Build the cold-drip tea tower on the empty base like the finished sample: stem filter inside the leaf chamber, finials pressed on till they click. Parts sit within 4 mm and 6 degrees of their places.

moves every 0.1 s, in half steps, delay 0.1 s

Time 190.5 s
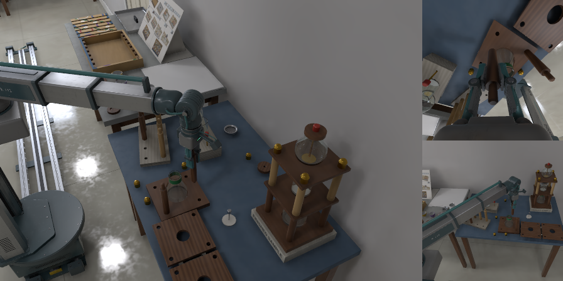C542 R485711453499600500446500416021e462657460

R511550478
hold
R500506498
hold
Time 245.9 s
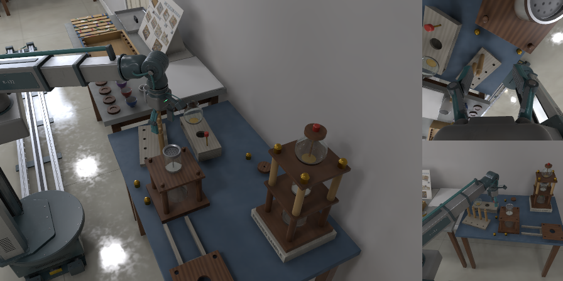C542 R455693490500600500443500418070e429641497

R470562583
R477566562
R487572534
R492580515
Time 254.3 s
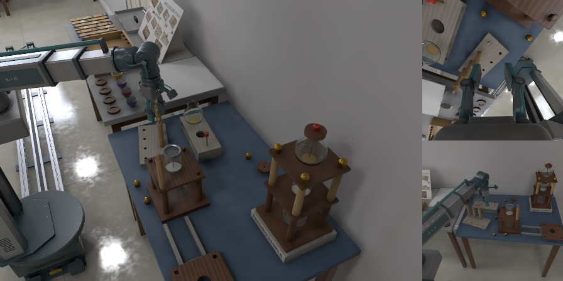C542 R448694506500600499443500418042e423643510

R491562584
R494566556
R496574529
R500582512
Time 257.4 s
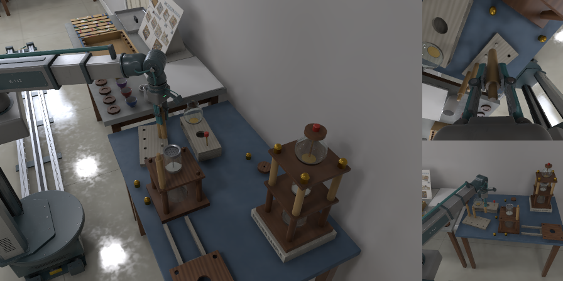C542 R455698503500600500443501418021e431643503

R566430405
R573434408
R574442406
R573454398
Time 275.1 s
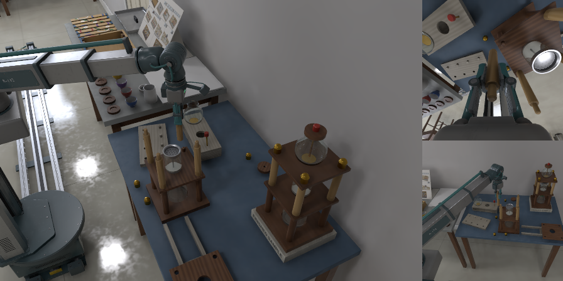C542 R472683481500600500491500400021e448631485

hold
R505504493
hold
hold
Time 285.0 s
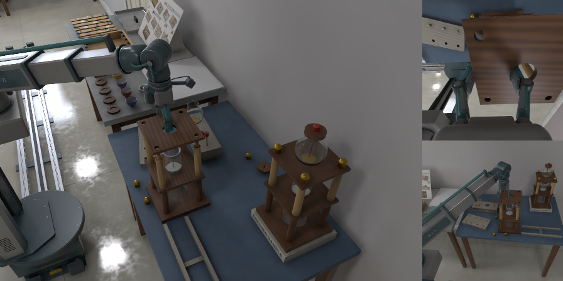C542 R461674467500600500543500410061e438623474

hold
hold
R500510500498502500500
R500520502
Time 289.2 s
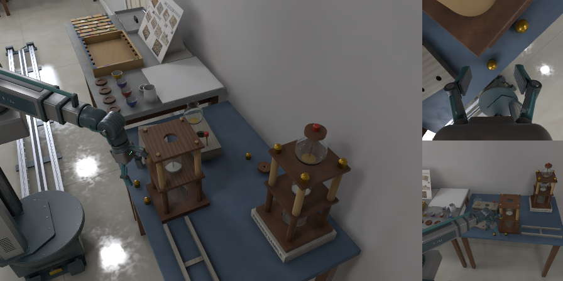C542 R428738469520598492466500406076e393679482

hold
hold
R500520502500500500468
R500542502
R500556502
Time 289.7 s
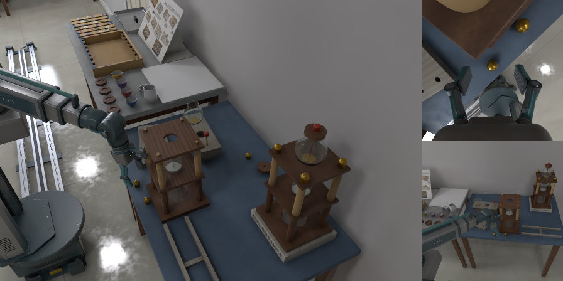C542 R428741470520598492466500406071e393681482

R500552502
R500534500
hold
hold
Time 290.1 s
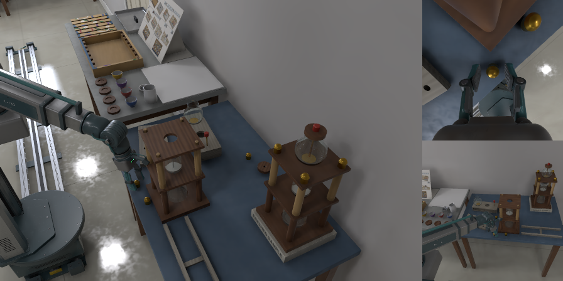C542 R428748470520598492466500406044e393687482

hold
R500500500500500500469
hold
hold
hold
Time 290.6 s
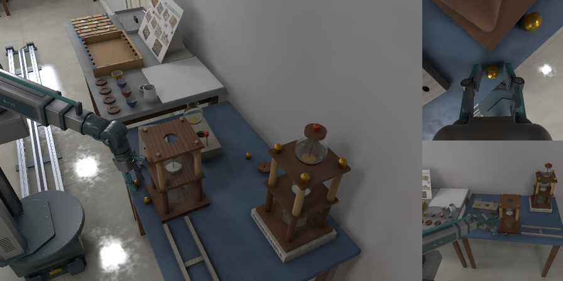C542 R428748470520598492466500406030e393687482

hold
hold
R500496500
R498472500
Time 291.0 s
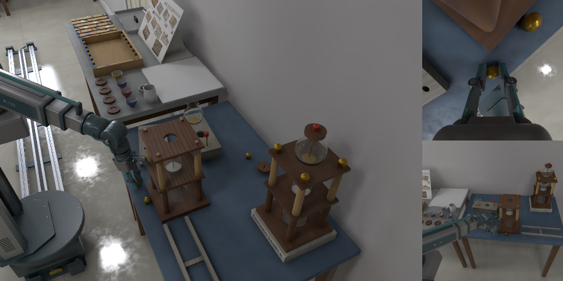C542 R428748470520598492466500406022e393687482

R498442500
R496406501
R496384501
R494368499
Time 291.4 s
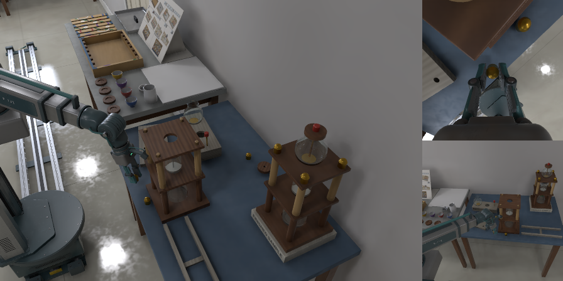C542 R427735470520598492466500406022e393676482

R494364499
R492362501
R492362503
R494360503
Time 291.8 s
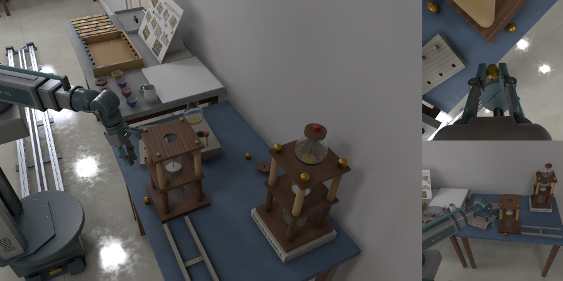C542 R426711470520598492466500406022e391657483

R497360505
R507362505
R517364503
R540372496
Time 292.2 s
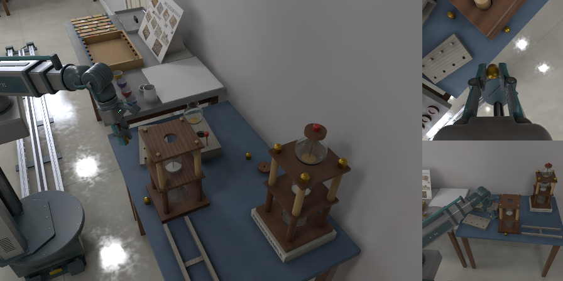C542 R426688471520598492466500406022e392638483

R562384484
R583406473
R590430466502500500500
R578464468
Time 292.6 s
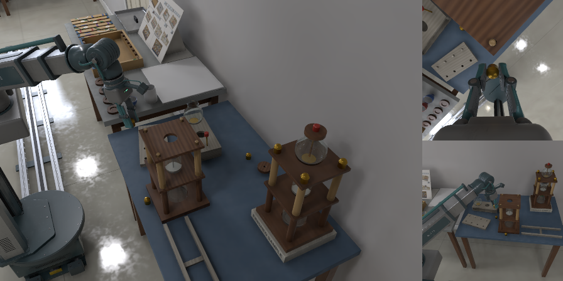C542 R438671467520598493466500406022e405623479

R557492475
R532506487
hold
hold
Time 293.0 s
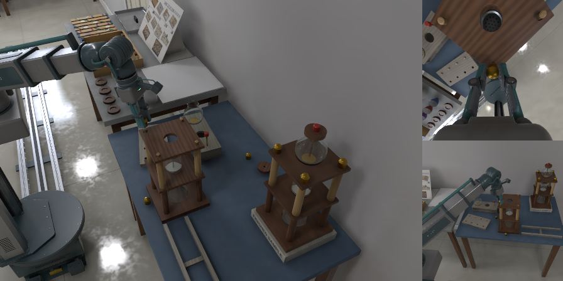C542 R446670464520598493466500406022e412622476

hold
R498510500
R498520500498500498500
R498530500
R498532502
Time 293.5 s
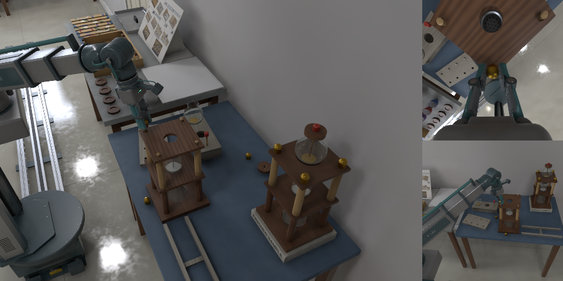C542 R446672464520598493466500406022e412624476

R498524502
R500514500
hold
hold
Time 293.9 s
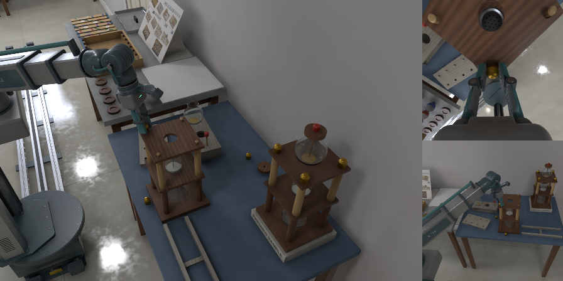C542 R446676464521598492466500406022e411627476

R500502500500500500522
hold
hold
hold
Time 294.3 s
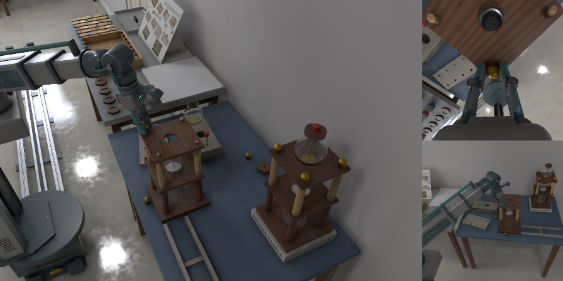C542 R446676464521598492466500406036e411627477

hold
hold
R500494500
R500464502
R503434506500502502500
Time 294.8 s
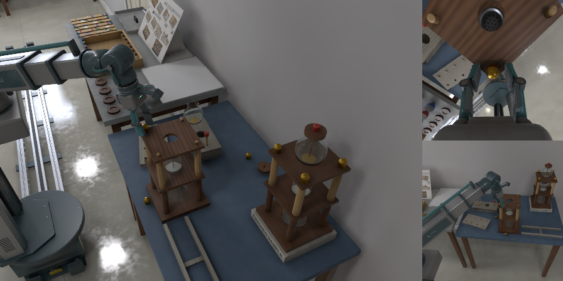C542 R446676464521598492466500406044e411627477

R509426521501508504500
R518440540503516506500
R528476564503526510500
R535510582506536511500
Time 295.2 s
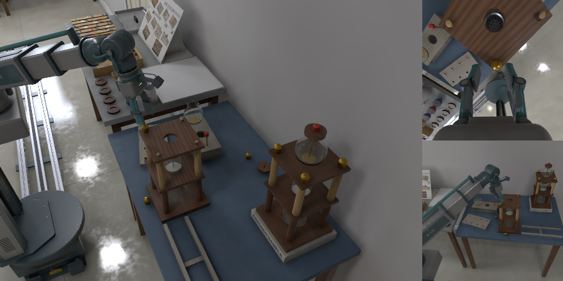C542 R447664468518598492460500408044e416617481

R532548588505542509500
R527578583505546507500
R519602568503548504500
R516620554500548500500
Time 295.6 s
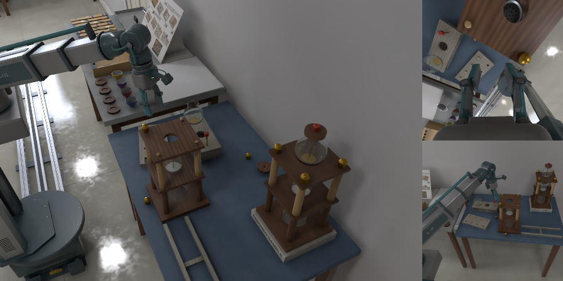C542 R452673482511599491439499421044e424625494

R518630538498546498500
R520634527497546496500
R530634522497546496500
R537634519495546495500
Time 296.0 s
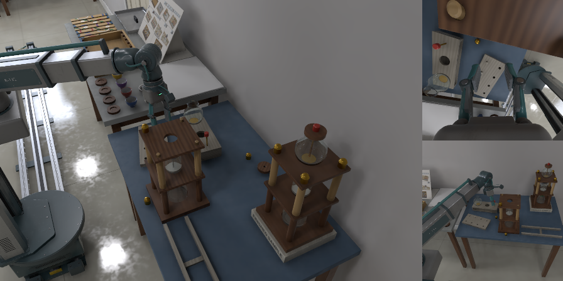C542 R456695489508599487420499440044e427645500

R547630515495546497500
R551628514495546497500
R554628512495544497500
R550626510495542497500
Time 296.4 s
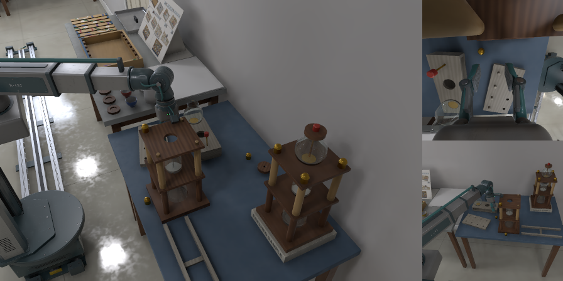C542 R464717492506598483407499464044e437664505

R540616508496532499500
R527598506498522498500
R514562502
R506530501
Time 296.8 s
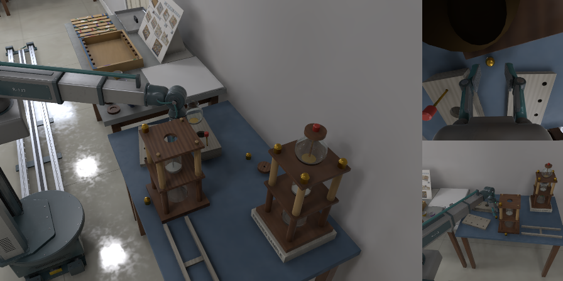C542 R470736493503598479402500482044e444679507

hold
hold
hold
R502522500
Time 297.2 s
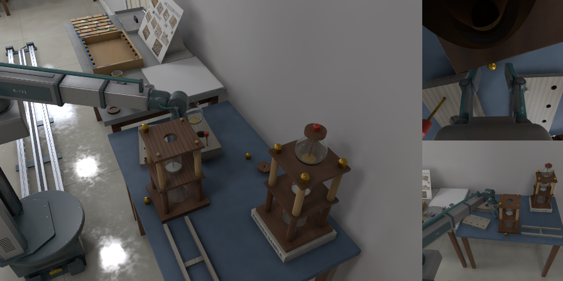C542 R471738493504598479402500483044e444680507

R502542498
R502554498
R500550498
R500534500
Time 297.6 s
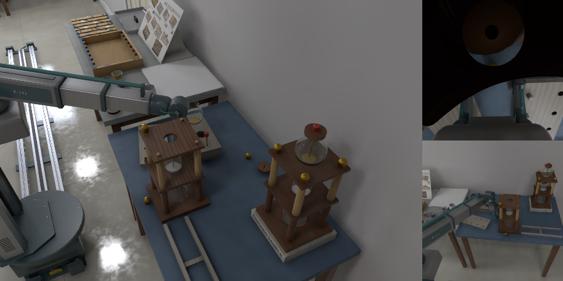C542 R471745493504598479402500483044e444685507

hold
hold
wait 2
R500500500500500502469
hold
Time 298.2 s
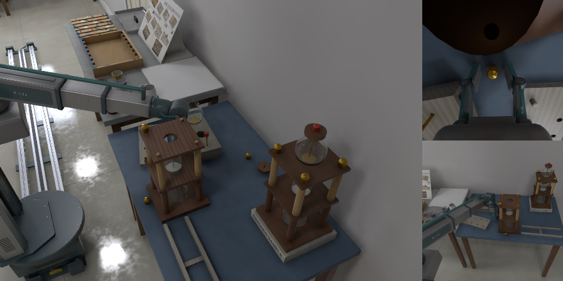C542 R471748493504598479402500483044e444688507

hold
R500500500500500500500
hold
hold
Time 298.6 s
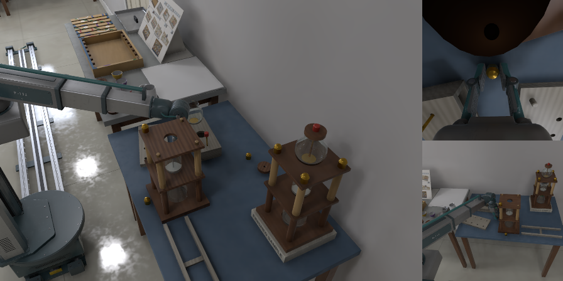C542 R471748493503598480402499483022e445688507

hold
hold
R500486500
R504460501500502500500
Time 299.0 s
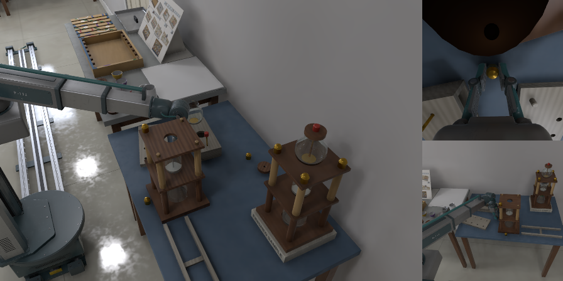C542 R471748493503598479402499483022e445688507

R510424502498506500500
R523394505498514498500
R533378507496520499500
R544370507496526499500
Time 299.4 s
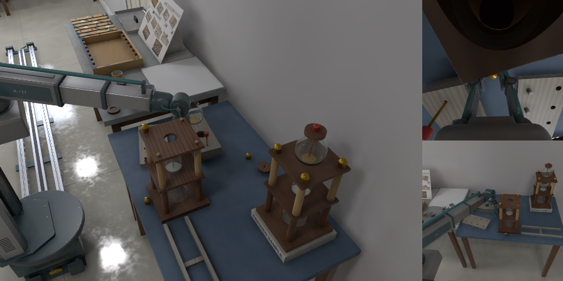C542 R473735493503598479401500487022e448675508

R548368507496528501500
R551368502496532501500
R550370496498534500500
R549370490498536500500
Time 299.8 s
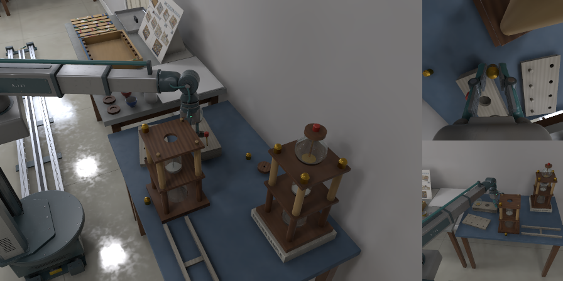C542 R481713494499597476400500504022e458656509

R540370482502538500500
R526368472502540500500
R504372459504542499500
R480376448504542499500
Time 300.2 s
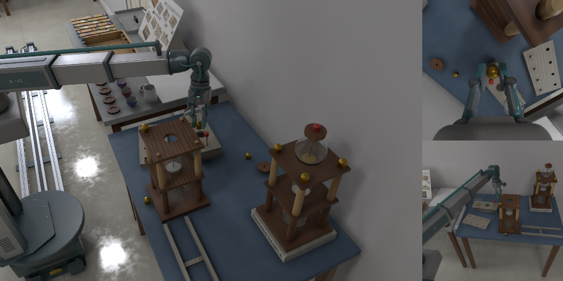C542 R487690491494597478404500527022e467636505

R457390442504542499500
R437408443502540500500
R433436448500534500500
R443468458500526500500
